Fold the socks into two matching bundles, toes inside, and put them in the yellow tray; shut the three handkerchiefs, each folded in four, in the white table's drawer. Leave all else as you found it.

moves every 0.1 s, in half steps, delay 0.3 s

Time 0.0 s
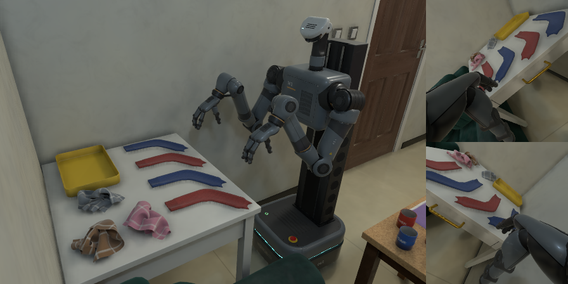C527 R494651593501600501412501453096t517487622i529606624m506607625r482607621e555671643 L545651518500600500589499546096t517513622i529394623m506393625r482393621e616674538

hold
R500496500 L500496500
R500488500e500488500 L500488500e500488500
R500476500e502474501 L500476500e502474501
R500464500e502464501 L500464500e502464501
R502454501e496458498 L502454501e496458498
R500448500e493456496 L500450500e489456503
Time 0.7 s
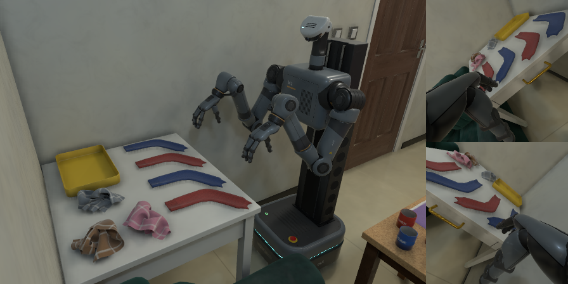C527 R494648593501600501412501453096t517487622i529606624m506607625r482607621e555668643 L545648518500600500589499546096t517513622i529394623m506393625r482393621e616671538

R500452500e493456496 L500452500e487456520
R500458500e498458499 L500456500e492458514
R500460500e500460500 L500460500e500460500
R500458500e500460500 L500460500e498460508
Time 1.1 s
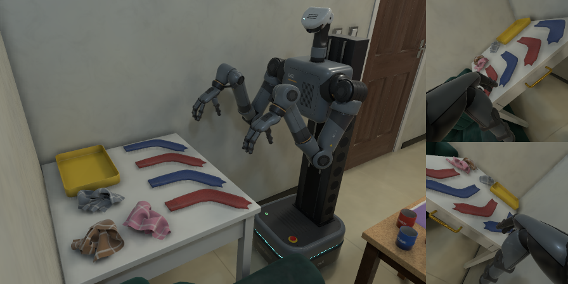C527 R494637593501600501412501453096t517487622i529606624m506607625r482607621e554658643 L545637518500600500588500547096t517513622i529394623m506393625r482393621e614661540

R500458500e500460500 L500458500e497458510
R500460500e502460501 L500458500e501458503
R502460501e502460501 L500460500e504460493
R502460501e502460501 L502460501e504460493
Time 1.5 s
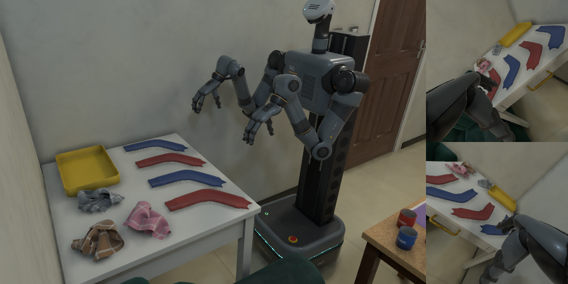C527 R494629593501600501412501453096t517487622i529606623m506607625r482607621e554652642 L545629518500600500589499547096t517513622i529394623m506393625r482393621e613654541

R500458500e500460500 L502458501e502460501
R500460500e500458500 L500460500e501458498
R500460500e500460500 L500460500e501460498
R500460500e500460500 L500460500e504460493
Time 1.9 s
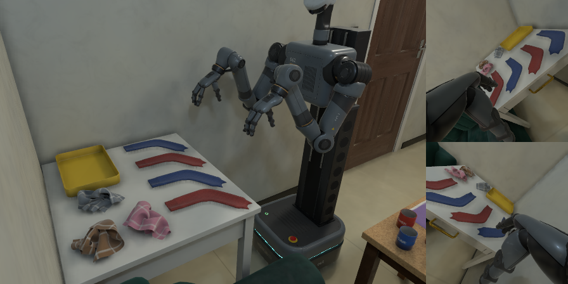C527 R494620593501600501412501453096t517487622i529606623m506607625r482607621e554643643 L545620518500600500589500546096t517513622i529394623m506393625r482393621e613645540

R500464500e504460502 L500464500e511460481
R500472500e511464506 L500472500e518464487
R501482498e509476505 L501482498e512476500
hold
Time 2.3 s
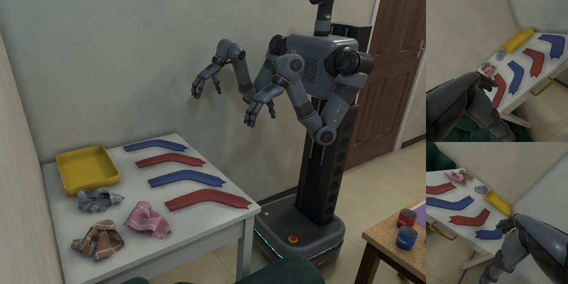C527 R494611593501600501412501453096t517487622i529606624m506607625r482607621e554633643 L545611518500600500588500547096t517513622i529394623m506393625r482393621e614636540

hold
hold
hold
hold
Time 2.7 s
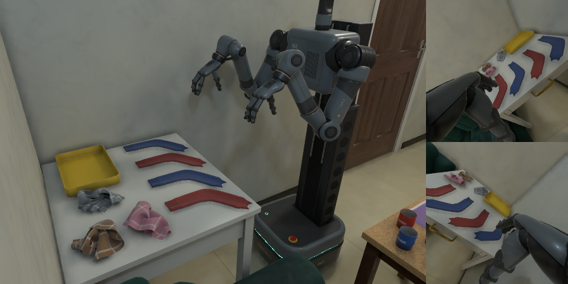C527 R494608593501600501411501453096t517487622i529606623m506607625r482607621e555628643 L545608518501600500589499546096t517513622i529394623m506393625r482393621e616631538

B502500503
B512500513
B527501528
B541502544
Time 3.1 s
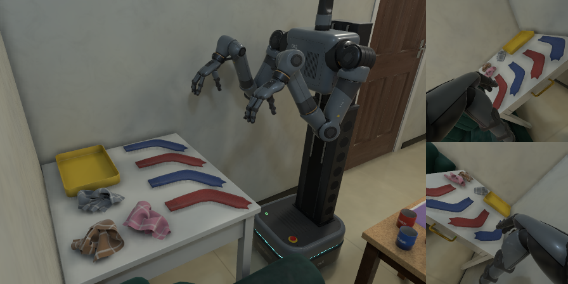C527 R494608593501600501412501453096t517487622i529606623m506607625r482607621e555628643 L545608518500600500589499547096t517513622i529394623m506393625r482393621e616631538

R490506489 L492508490 B551502553
R495504489 L497506491 B555503556
B554503555
B547502548
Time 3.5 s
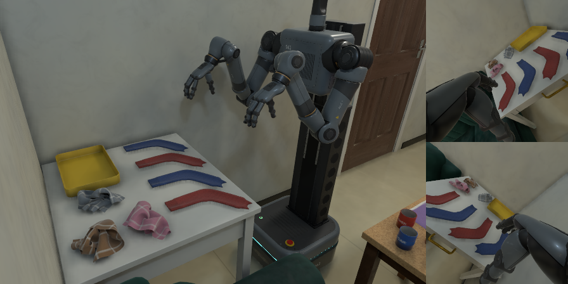C527 R482608569501600500418501443096t517487622i529606623m506607625r482607621e537628626 L542608501500600500582500557096t517513622i529394623m506393625r482393621e610631529

R505496504 L505496504 B535501534
B520501520
R504496510 B510500503
L504494510 B514500486
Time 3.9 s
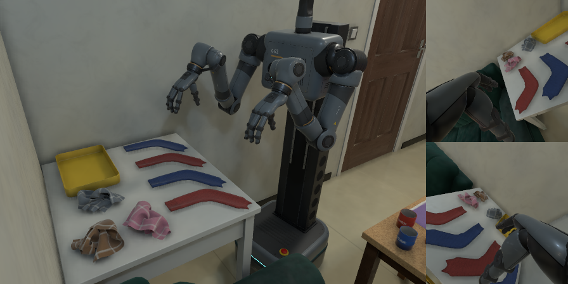C527 R472609538501600501426501432096t517487622i529606623m506607625r482607621e520628606 L540609479501600501574499567096t517513622i529394623m506393625r482393621e605631518

B527499472
R491504497 L490504496 B541499462
B551498455
B555498452
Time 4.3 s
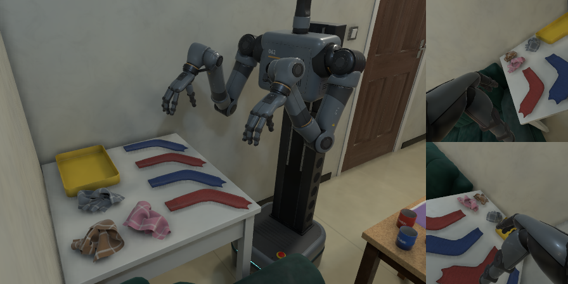C527 R466607536500600500425500434096t517487622i529606623m506607625r482607621e512628598 L533607476499600500575501566096t517513622i529394623m506393625r482393621e596631511

R497500503 B552498453
B544498461
R507496505 B531499472
B515500488
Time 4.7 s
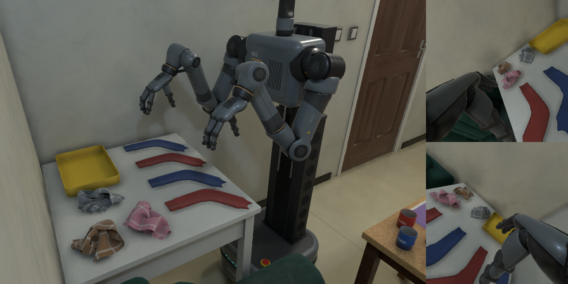C527 R444609538501600501418501443096t517487622i529606623m506607625r482607621e501628596 L503609469501600501582499557096t517513622i529394623m506393625r482393621e576631500

R508496498
hold
L506496501
L498500499
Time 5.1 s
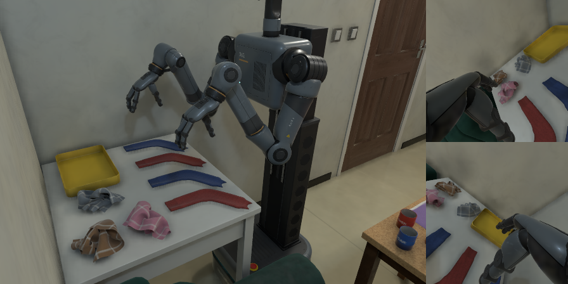C527 R433609542501600501414501450096t517487622i529606623m506607625r482607621e493628595 L487608469501600500586499550096t517513622i529394623m506393625r482393621e558631493

hold
hold
hold
hold
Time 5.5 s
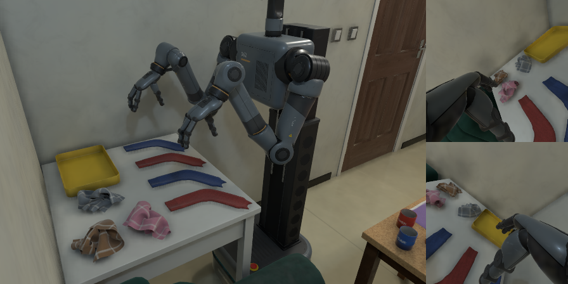C527 R433609541501600501414501449096t517487622i529606623m506607625r482607621e493628595 L488608469501600500586499551096t517513622i529394623m506393625r482393621e558631493

hold
R499512486t500501500i500499500m500499500r500499500 L500512496500504500500t500499500i500501500m500501500r500501500e516504493
R500524469500498500500t500506502i499494501m500493500r501493500 L502524492500508500500t500494502i499506501m500507500r501507500e533506488
R502536452500496500500t500511502i499489501m500488500r501488500e499500516 L508538486500512500500t500489502i499511501m500512500r501512500e554508481
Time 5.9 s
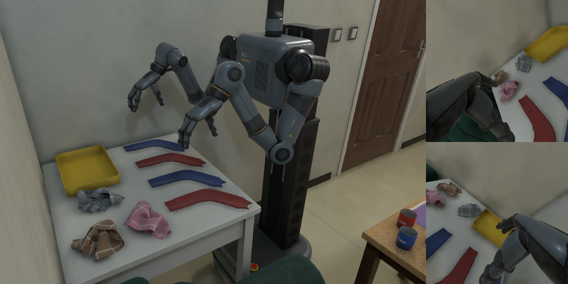C527 R434608541501600501414501449096t517487622i529606623m506607625r482607621e493628595 L488608469500600500586500551096t517513622i529394623m506393625r482393621e558631493

R504546439500496500500t500514501i499485501m500488500r501489500e495498520 L512548484500516500500t500486501i499515501m500512500r501512500e569508476
R506552436500496500500t500513500i499487500m500488500r501489500e503502507 L511552486500518500500t500487500i499513500m500512500r501512500e573506472
R509552435t500510500i499488500m500488500r501488500 L508552486500518500500t500490499i499512500m500512500r501512500e572500474
R512552435497496501500t500510500i499489500m500488500r501488500 L509552485499518502500t500490500i499511500m500512500r501512500e564500488
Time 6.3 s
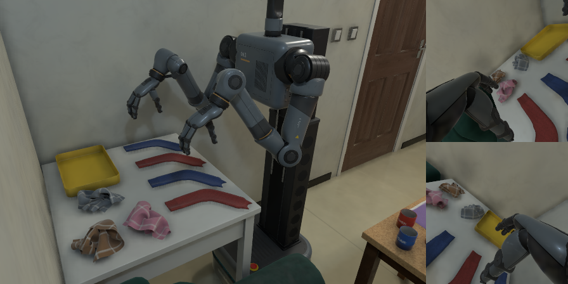C527 R434614534501600501415501448087t517495624i528597625m506598625r483598621e493628596 L489614467501600500590499544086t517505624i528403625m506402625r483402621e565632490

R515550434t500513500i499488500m500488500r501488500 L511550486501518503500t500487500i499512500m500512500r501512500e555500503
R519548434499496502500t500512500i499490500m500488500r501488500e502500489 L511550490502520501500t500487500i499510500m500512500r501511500
R521548435499494502500t500509500i500495500m500495500r500495500e487494499 L511548490500520500500i500504500m500502500r500505500
R523548436t500502500i500497500m500495500r500495500e489494495 L510548492500518500500t500501500i500502500m500501500
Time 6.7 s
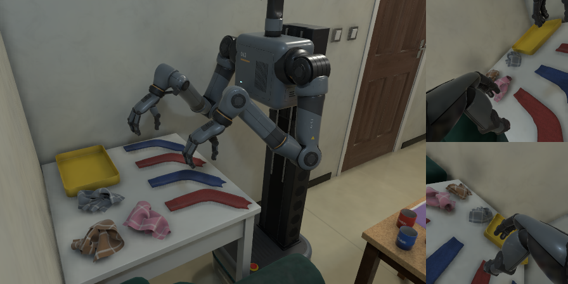C527 R436628517501600500416501445054t517511624i527580625m506582625r484582621e495629594 L492627464500600500596500530054t517489624i527420625m506418625r484418621e583633486

R524546437498496499500t500502500e496496483 L510548492500518500500t500499500i500501500m500503500r500502500
R527546437498496499500t500505499i500495499m500497499e488494485 L511546493499520502500t500492499i499507499m500505499
R532544437499496502500t500501500i500499500m500499500e483494485 L514544497499522502500t502476495i499514497m500508498
R535544439499496502500t500501500e488492481 L519544500500524500500t500498500i500501500m500501500
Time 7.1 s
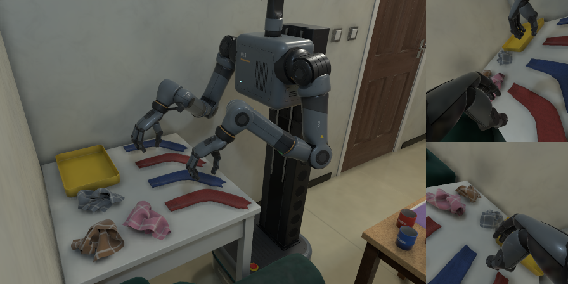C527 R441637505500600501418500443040t517518624i526574625m506575625r485576621e493628593 L494637462500600500599500517043t517483624i526425625m506422625r485423621e590632487

R538542439498496499500i500502500e485490479 L527544505500526500500t500506501i500495501
R540540438498496499500e482488475 L538542511500528500500
R544540440i500501500e478484475 L546540517500528500500
R546538444498498499500e474480474 L553538521500528500500
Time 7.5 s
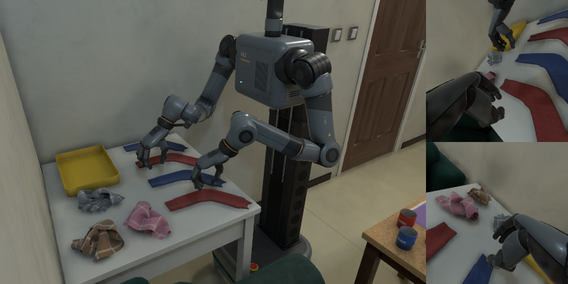C527 R449648489500600501420500440037t517520624i526573625m506574625r485574621e489626587 L498648462500600500600500496029t517474623i526430624m506427624r485426621e600630487

R548538445498496499500e472478469 L560538525500528500500
R551536447e483480463 L565538528501528498500
R550534449500498500500e502488459 L564534530501528498500
R542526458500498500500 L553528525500522500500
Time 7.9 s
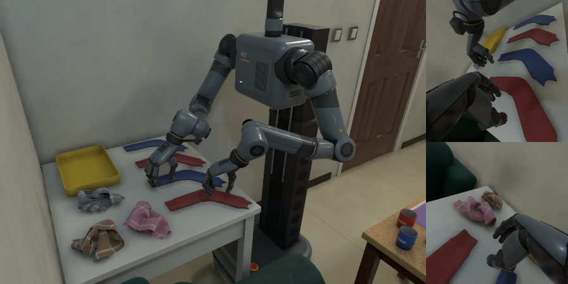C527 R457656478500600500421500439037t517520624i526574625m506574625r485574621e485623583 L508655466500600500597500478037t517480624i526426625m506426624r485426621e609627488

R532516470 L537520516500514500500
R516508486 L518508509500508500500
hold
L500500500501500498500
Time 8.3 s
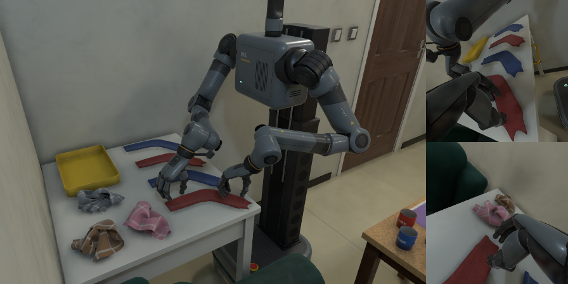C527 R467662467500600501422500437037t517520624i526574625m506574625r485574621e485620574 L521662472500600500592500460037t517480624i526426625m506426624r485426621e622620492

hold
R500502500 L500502500
R500512500 L500512500
R500524500 L500524500
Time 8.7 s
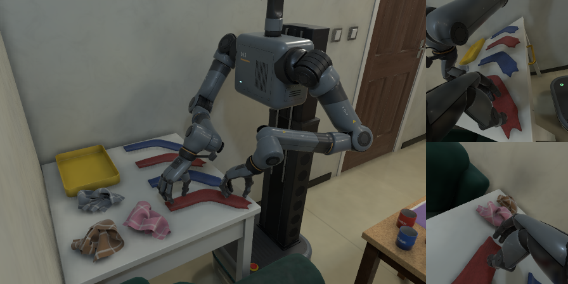C527 R468663466500600500422500437037t517520624i526574625m506574625r485574621e486620572 L522663472500600500591500458037t517480624i526426625m506426624r485426621e624619492

R500528500 L500528500
R500528500 L500528500
R500518500 L499518502
R502510501 L499510502
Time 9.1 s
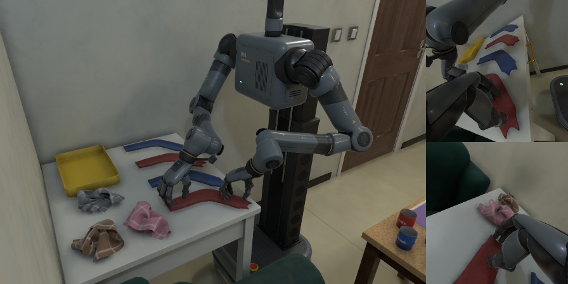C527 R468667466500600500422500437037t517520624i526574625m506574625r485574621e486621573 L522666472500600500591500458037t517480624i526426625m506426624r485426621e624619492

R502506501 L500506500
R500508500 L500506500
Rt500499500
R500508500 Lt499500500
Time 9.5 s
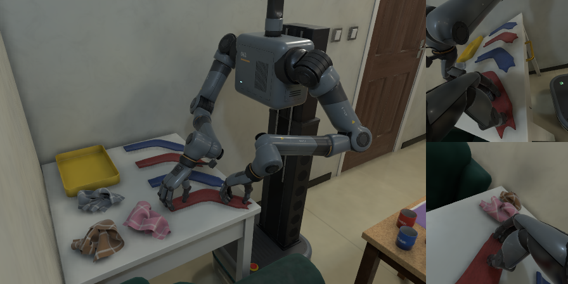C527 R469670466500600500422500437037t517520624i526574625m506574625r485574621e487621573 L522670472500600500591500458037t517480624i526427625m506427624r485426621e624619493

Li500499500
hold
L501508498
hold
L501506498i500498500
hold
Lm500499500
Lm500499501
Rt500502500i500497500m500497500r500497500 Lt500498500i500501500m500502500r500503500
Rt500505500i500495500m500495500r500495500 Lt500495500i500504500m500504500r500505500
Rr500495500 Lm500505500r500505500
Ri500495500m500495500r500495500 Lm500505500r500505500
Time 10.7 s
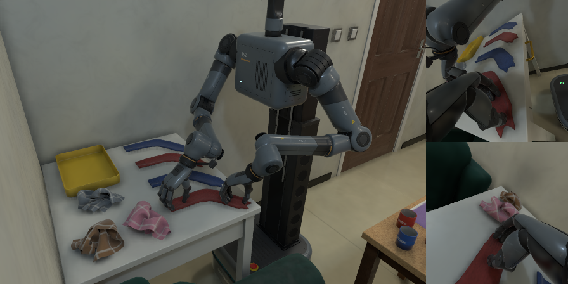C527 R469670466500600500422500437037t517520624i526574625m506574625r485574621e487621572 L522670472500600500591500458037t517480623i526426624m506426624r485426621e624619493

Rt500505500i500495500m500495500r500494500 Lt500496500i500504500m500504500r500505500
Ri500495500m500495500 Lt500496500m500505500r500505500
Rt501505500i500495500m500495500r500494500 Lt500495500i500504500r500505500
Rt501506500i500495500m500495500r501494500 Lt500495500i500504500m500505500r500505500
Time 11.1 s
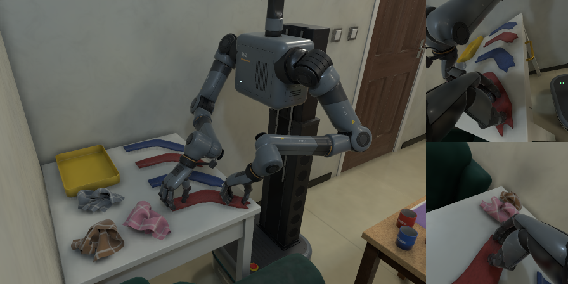C527 R469670466500600500422500437030t516523624i526569625m506569624r485569621e487621572 L522670472500600500591500458030t517477624i526429624m506431624r485431621e624619493

Ri500495500m500495500r501494500 L500508500t501495500i500504500m500505500r500505500
R497508501500500500500t500506500i500495500m500495500r501494500 Lt501495500i500504500m500505500r500505500
Rt500507500i500495500m500495500r501494500 L501506498t501495500i500504500m500505500r500505500
Rt500507499i500495500m500495500r501494500 Lt500494500i500504500m500505500r500505500
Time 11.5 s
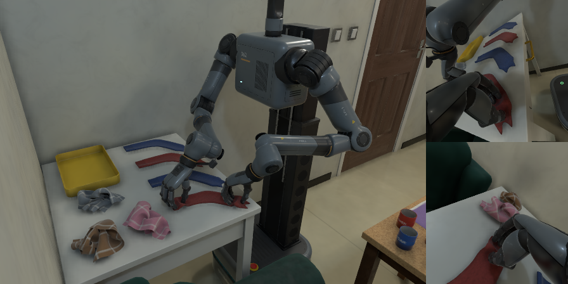C527 R469670466500600500422500437019t516527624i525563625m506562624r486561621e487621572 L522670472500600500591500458021t516473624i525434624m506436624r486438621e624619493

Rt500508499i499495500m500495500r501494500 Lt500494500i500504500m500505500r500506500
Rt500503499i499494500m500495500r501494499 Lt500494500i500505500m500505500r501506500
Ri499494500m500495500r500495499 Lt500494500i500505500m500506500r501506500
Ri499494499m500495500 Lt500494500i500505500m500506500r501506500
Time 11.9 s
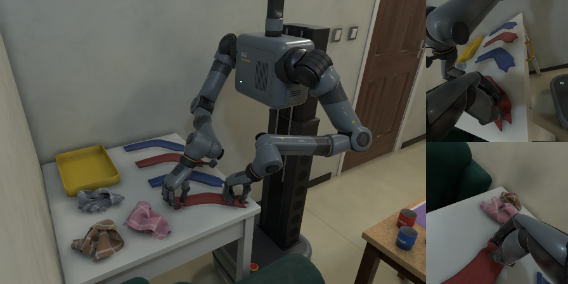C527 R469670466500600500422500437009t516531624i524557625m506556625r487554621e487621573 L522670472500600500591500458012t517468624i525438625m506441625r487444621e624619492

Ri499494499m500495500 L503508499t500494500i499505500m500506500
Rt502516496i499491497m500497498 L503508499t500493500i499506500m500506500
Rt503530489i499485493m500494496 Lt501492499i499506500m500501499
Rt505540481i498479489m500491494 Lt501496498i499507499
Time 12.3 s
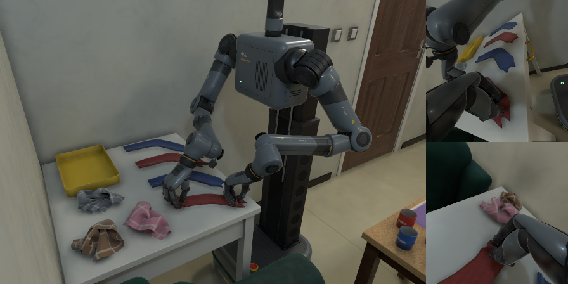C527 R469670466500600499422500437003t517532624i524552625m506551625r487548621e487621573 L522670472500600500591500458002t516463624i524442625m506446625r487450621e624619492

Ri498478489 L503508499t501493498m500504498
Rt506538481 Lt502479493i499511496m500509497
Rm500489494 Lt505466485i499518491m500513494
R496508502t506539480i498477488m500488494 Lt507456476i498523487m500515492
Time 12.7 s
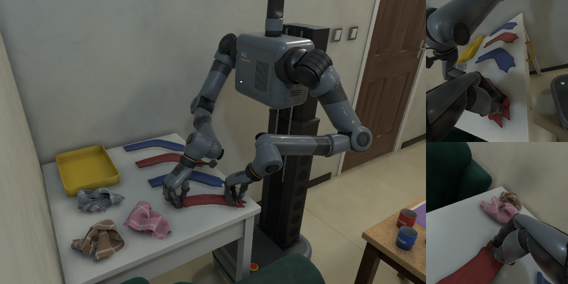C527 R469670466500600500422500437000t516535623i524550625m506549624r487548620e487621573 L522670472499600500591501458000t516461625i524446626m506446625r487452621e624619493

Lt507457477
Li498523488
hold
hold
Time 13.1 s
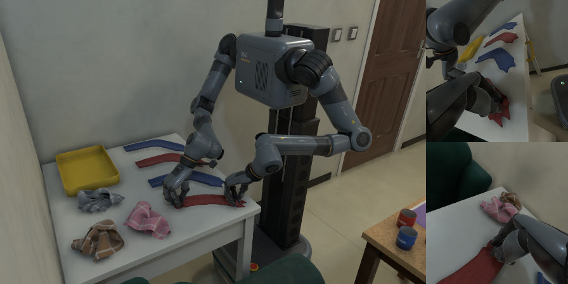C527 R469670466500600499422500437000t516535623i524549625m506549624r487548620e487621573 L522670472499600500591500458000t516459624i524446625m506447626r487452621e624619493

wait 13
Le515482464
L501508498e524462430
R497510501 Le524452419
Le517448419
Le511446420
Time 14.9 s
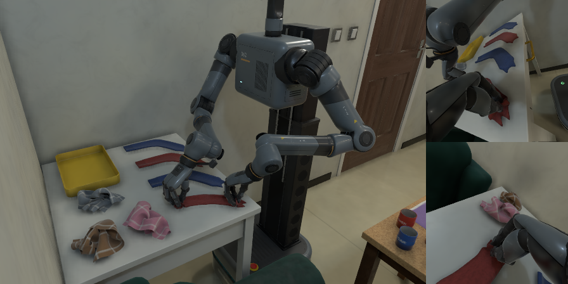C527 R469670466500600499422500437000t516535623i524549625m506549624r487548620e487621573 L522670473500600500591500458000t516459624i524446625m506446626r487452621e626615485

L501506498e505442423
L501506498500500500500e498440426
Le491442431
L501506498e485444437
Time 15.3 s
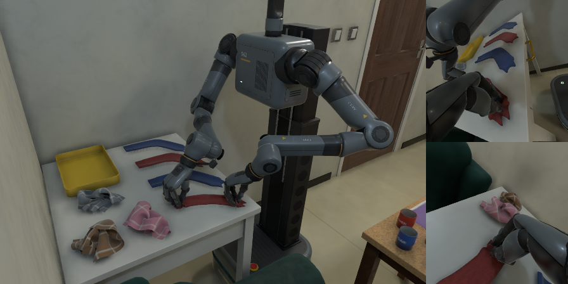C527 R469670466500600499422500437000t516535623i524549624m506549624r487548620e487621573 L522670473500600500591500458000t516459624i524446625m506446626r487452621e628607472

Le480444441
Le473444444
L501506498e474448451
Le472452457
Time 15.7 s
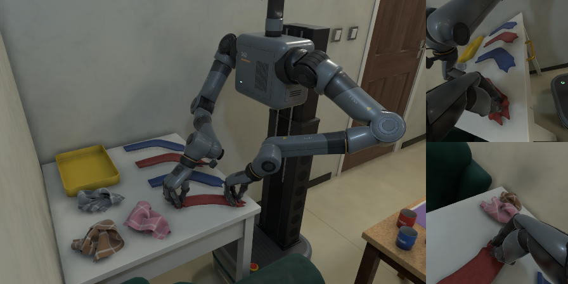C527 R469670466500600499422500437000t516535623i524549624m506549624r487548620e487621573 L522670473499600499591500458000t516459624i524446625m506446626r487452621e626591454

Le473458464
Le472462469
Le473464472
L499506497e472472476
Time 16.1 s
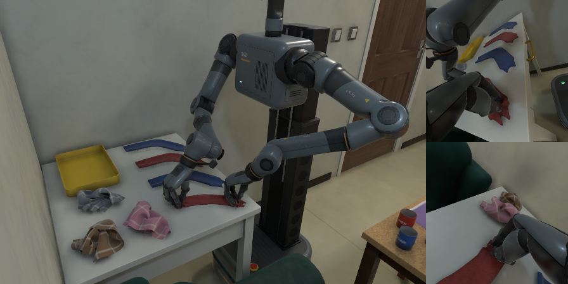C527 R469670466500600500422500437000t516535623i524549624m506549624r487548620e487621573 L522670473499600500591500458000t516459624i524446625m506446626r487452621e621583446

Le478478482
L501506498e480476483
Le475476483
Le479478485
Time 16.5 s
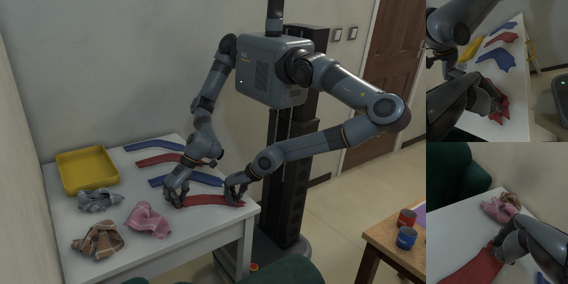C527 R469670466500600500422500437000t516535623i524549624m506549624r487548620e487621573 L522670473500600500591500458000t516459624i524446625m506446626r487452621e615574439

L501506498e478482486
Le481484488
Le485486491
Le484490492
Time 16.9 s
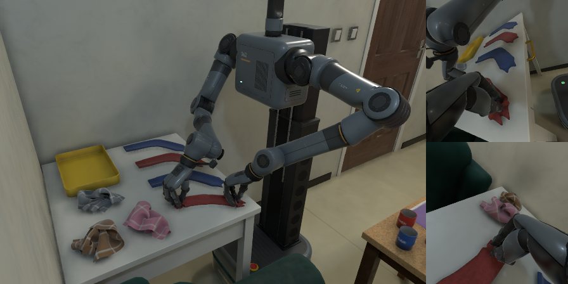C527 R469670466500600500422500437000t516535623i524549624m506549624r487548620e487621573 L522670473500600500591500458000t516459624i524446625m506446626r487452621e611570437

Le482488491
Le484490492
R496506502 L501504498e485490493
R496498502 L501494498e491482495
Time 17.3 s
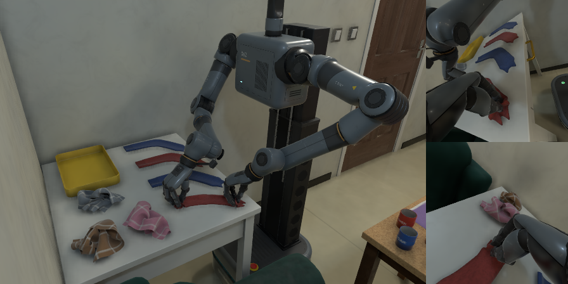C527 R469670466500600500422500437000t516535623i524549624m506549624r487548620e487621573 L522670473500600500591500458000t516459624i524446625m506446626r487452621e607567435

R496484502 L501480498
R499464502 L502464501500500500500
R499450502 L502452504
R500448504 L500448504
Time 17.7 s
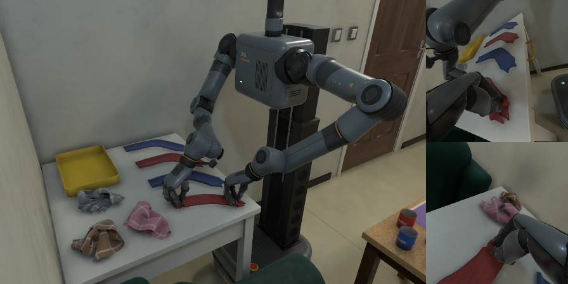C527 R469669466500600500422500437000t516536623i524549624m506549625r487548620e487621573 L522668472500600500591500458000t516459624i524446625m506446626r487452621e605562433

R496452507e476488501 L496452507
R493464507e469486504 L495466509
R495476509e475488506 L494478510
R494482510e480490506 L492482509e489486498
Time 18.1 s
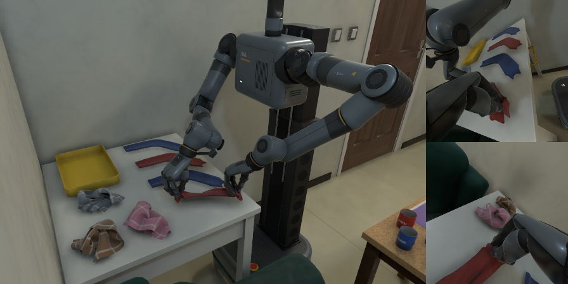C527 R469659467500600500422500437000t516536623i524549624m506549625r487548620e486620573 L522658473500600500591500458000t516459624i524446625m506446626r487452621e606555434

R494482510e481490507 L494482510e482478496
R494482510e483490508 L493480512e479474496
R492480514 L492480514e474474496
R488480519 L488480516e471474494
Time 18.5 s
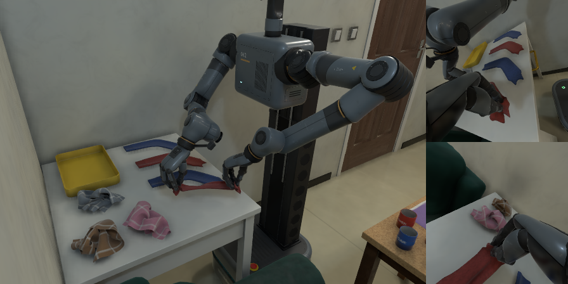C527 R467653469500600500422500437000t516536623i524549624m506549625r487548620e479617575 L520652475500600500591500458000t516459624i524446625m506446626r487452621e604549434

R490480520 L487480518e471476494
R488480519 L490482517e473476495
R490482517 L491486515e476484497
R494490510 L492492509e485492498
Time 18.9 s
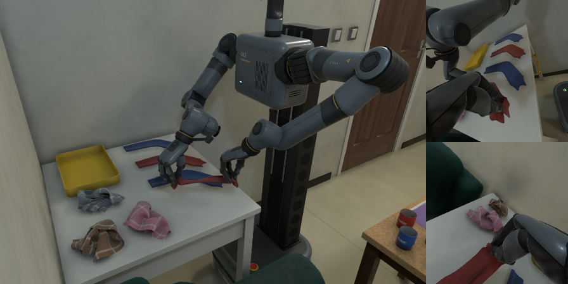C527 R465649473500600500422500437000t516536623i524549625m506549625r487548620e477616578 L518648479500600500591500458000t516459624i524446625m506446626r487452621e599544433

Le494498499
hold
hold
hold
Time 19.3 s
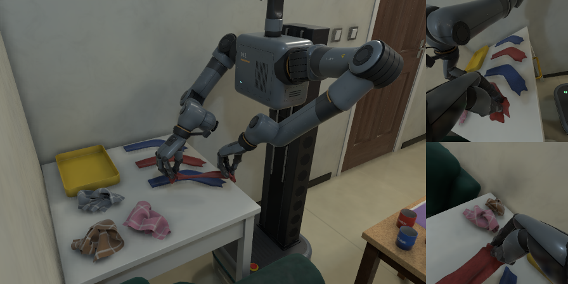C527 R463646475500600500422500437000t516536623i524549625m506549625r487548620e476616580 L516646481500600500591500458000t516459624i524446625m506446626r487452621e595541433

hold
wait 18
R494500513 L493500515e480500495
R485502528 L484500530e458502488
R476506544 L472502546e435510484
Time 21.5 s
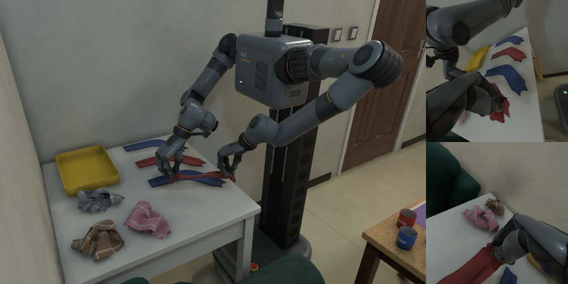C527 R463646475500600500422500437000t516536623i524549625m506549625r487548620e476616580 L516646480500600500591500458000t516459624i524446625m506446626r487452621e595541433

R470506557 L463504557e419518483
R467506562 L460504562e412520486
R468506560 L461504563e411522492
R469506558 L462504561e410524501
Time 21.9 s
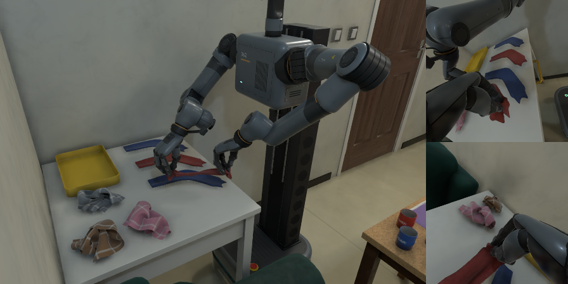C527 R460647482500600500422500437000t516536623i524549625m506549625r487548620e475617585 L512646488501600500591500458000t516459624i524446625m506446626r487452621e587542430

R470506557 L463504560e414522506
R475504548 L470504549e431520509
R482504533 L479502534501500503500e455514508
R491502518 L490500517
